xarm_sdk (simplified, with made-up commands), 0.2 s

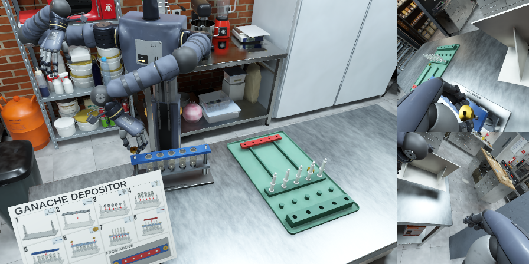R 379 -269 402, 0 0 -100, 100 0 0, 96, tips 15 -12 123, 21 106 124, 4 106 125, -13 107 122, -28 104 102. L 574 77 203, 0 0 -100, -9 -100 0, 21, tips 15 -28 124, 23 -65 125, 6 -64 125, -10 -43 56, -22 -41 51. Base. Camera 1350 443 914, -79 -13 -60, -18 98 2
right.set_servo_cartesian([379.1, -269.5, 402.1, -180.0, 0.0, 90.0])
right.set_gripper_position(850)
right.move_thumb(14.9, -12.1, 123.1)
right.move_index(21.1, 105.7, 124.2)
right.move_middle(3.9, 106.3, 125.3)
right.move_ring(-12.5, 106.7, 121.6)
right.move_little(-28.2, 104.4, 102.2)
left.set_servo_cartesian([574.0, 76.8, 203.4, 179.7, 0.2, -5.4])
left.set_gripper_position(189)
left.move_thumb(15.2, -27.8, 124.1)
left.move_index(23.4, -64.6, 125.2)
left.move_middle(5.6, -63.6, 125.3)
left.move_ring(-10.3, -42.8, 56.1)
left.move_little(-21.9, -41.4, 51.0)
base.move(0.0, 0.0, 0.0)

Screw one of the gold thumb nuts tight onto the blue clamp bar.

right.set_servo_cartesian([379.0, -270.8, 401.7, -180.0, 0.0, 90.0])
right.move_thumb(14.9, -12.0, 123.1)
left.set_servo_cartesian([573.9, 75.9, 203.5, 179.7, 0.1, -5.5])
left.set_gripper_position(57)
left.move_thumb(16.2, -43.3, 120.0)
left.move_index(22.3, -57.2, 123.0)
left.move_middle(6.2, -56.3, 122.1)
left.move_ring(-10.6, -42.4, 55.6)
left.move_little(-21.4, -41.0, 51.7)
base.move(0.2, 0.0, 0.0)
